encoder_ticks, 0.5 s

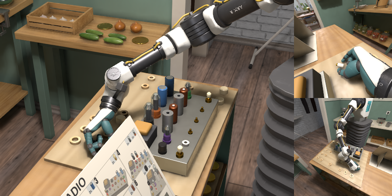R joints -6 53 65 118 -38 -21, 393 -502 25, 28 64 -71, 92 -40 0, 14, tips 16 26 124, 15 67 125, 6 43 74, -10 40 66, -21 39 59. Torso joints 458. Base. Camera 1069 303 882, -62 -58 -53, -68 73 0
1975,2650,2788,3386,1613,1809,14,16,26,124,15,67,125,6,43,74,-10,40,66,-21,39,59,458,0,0,2048

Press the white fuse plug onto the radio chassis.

1993,2642,2755,3414,1589,1779,14,14,25,125,15,67,125,6,43,74,-10,40,66,-21,39,59,458,0,0,2048
